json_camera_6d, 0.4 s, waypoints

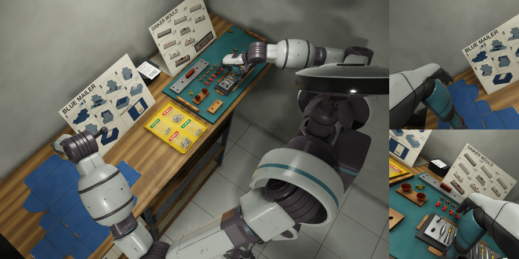R 180 -288 1692, -4 53 85, -80 -53 29, 84, tips 22 -14 152, 22 128 153, 9 54 93. L -443 105 1195, -3 54 84, 86 45 -26, 119, tips 21 13 152, 30 -130 154, 6 -130 154. Base. Camera 1342, 3 -54 -84
{"right": {"position": [0.180, -0.288, 1.692], "rotation": [-0.600, 0.666, -0.443, -0.799, -0.528, 0.289], "gripper": 0.084, "thumb": [0.022, -0.014, 0.152], "index": [0.022, 0.128, 0.153], "middle": [0.009, 0.054, 0.093]}, "left": {"position": [-0.443, 0.105, 1.195], "rotation": [0.517, -0.714, 0.473, 0.856, 0.450, -0.255], "gripper": 0.119, "thumb": [0.021, 0.013, 0.152], "index": [0.030, -0.130, 0.154], "middle": [0.006, -0.130, 0.154]}, "base": [0.000, 0.000, 0.000]}

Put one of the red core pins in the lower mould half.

{"right": {"position": [0.176, -0.306, 1.699], "rotation": [-0.477, 0.750, -0.459, -0.878, -0.426, 0.216], "gripper": 0.061, "thumb": [0.021, 0.005, 0.154], "index": [0.021, 0.115, 0.155], "middle": [0.009, 0.055, 0.092]}, "left": {"position": [-0.443, 0.105, 1.195], "rotation": [0.517, -0.714, 0.473, 0.856, 0.450, -0.255], "gripper": 0.119, "thumb": [0.021, 0.013, 0.152], "index": [0.030, -0.130, 0.154], "middle": [0.006, -0.130, 0.154]}, "base": [0.000, 0.000, 0.000]}
